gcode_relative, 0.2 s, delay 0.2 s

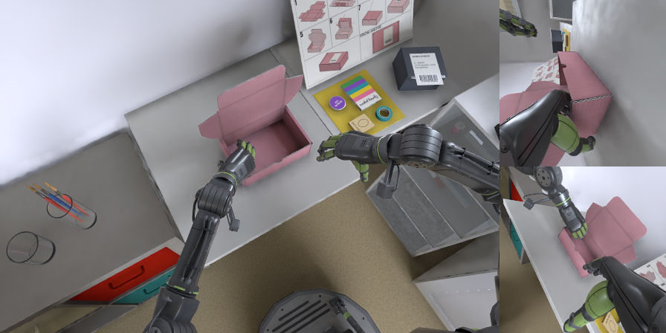R 457 -224 128, 0 0 -100, 87 49 0, 96, tips 15 -13 123, 21 106 124, 4 106 125, -13 107 122, -28 104 102. L 652 -13 38, 74 0 -67, 2 100 2, 51, tips 15 -14 124, 21 -80 125, 4 -79 125, -13 -80 122, -27 -82 109. Base. Camera 286 116 903, 34 -17 -92, -49 -87 -2

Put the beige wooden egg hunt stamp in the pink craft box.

T2 G91 G1 X-11.1 Y5.9 Z24.5 A-1.5 B2.3 C2.0 S42.9
T2 M100 (thumb) -0.3 -3.9 0.3
T2 M100 (index) 0.0 4.5 0.0
T2 M100 (middle) -0.1 3.6 0.1
T2 M100 (ring) 0.0 4.5 0.0
T2 M100 (little) -0.1 5.1 0.0
